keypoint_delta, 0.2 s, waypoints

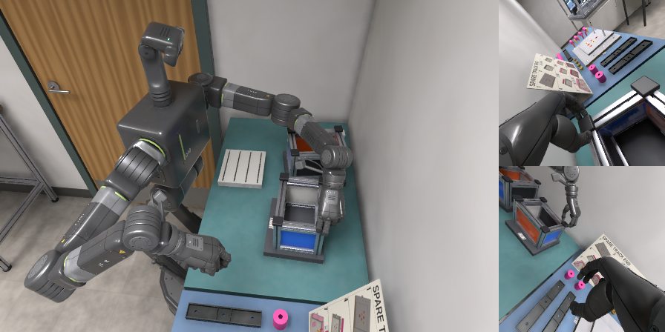R -125 731 398, 0 100 0, 99 0 11, 43, tips 15 18 124, 24 75 126, 6 76 125, -10 40 66, -22 39 59. L 203 856 595, 1 100 0, 17 0 99, 27, tips 15 -26 124, 24 -68 125, 7 -68 125, -10 -43 56, -22 -42 51. Base. Camera 1904, -2 70 71, 100 3 0

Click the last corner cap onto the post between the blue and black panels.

R500500500t500500500i500500500m500500500r500500500l500500499 L501501502498499485503499514t503472491i498514496m499513495r500501500l501501500 B500500500
